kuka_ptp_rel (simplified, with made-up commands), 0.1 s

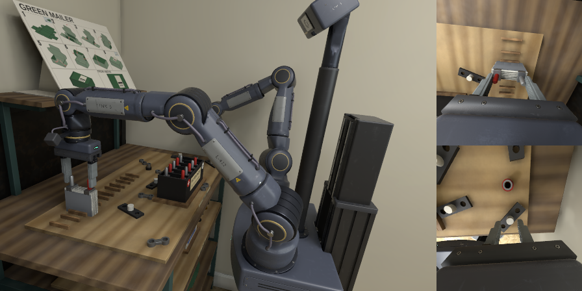R joints -16 2 -29 115 -22 60 -3, 345 -326 59, 0 0 -100, 1 -100 0, 36. L joints -12 47 -15 48 -9 87 92, 615 216 114, 0 0 -100, 100 -1 0, 69. Torso joints 419. Base. Camera 131 786 449, 16 -94 -29, -98 -20 10

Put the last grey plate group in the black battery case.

L: PTP_REL {A1 -0.02, A2 -0.02, A3 0.03, A4 -0.11, A5 -0.04, A6 0.19, A7 -0.22}
L: GRIP(58.6)
